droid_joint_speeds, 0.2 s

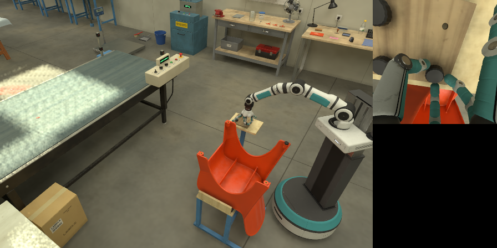R joints 48 69 60 0 51 -137, 517 -508 405, 0 0 -100, 1 100 0, 37, tips 0 -27 146, 113 -37 129, 15 21 147, -16 22 146, -113 -36 129. Torso joints 805. Base. Camera 1503 1125 1840, -20 -76 -62, -97 25 0

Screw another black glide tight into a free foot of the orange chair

[0.00, 0.00, 0.00, 0.00, 0.00, 0.00, 0.82, 0.000, 0.013, 0.000, 0.000, 0.000, 0.000, -0.009, -0.012, 0.000, 0.007, -0.014, 0.000, 0.000, 0.000, 0.000, 0.000, 0.000, 0.000, 0.00]
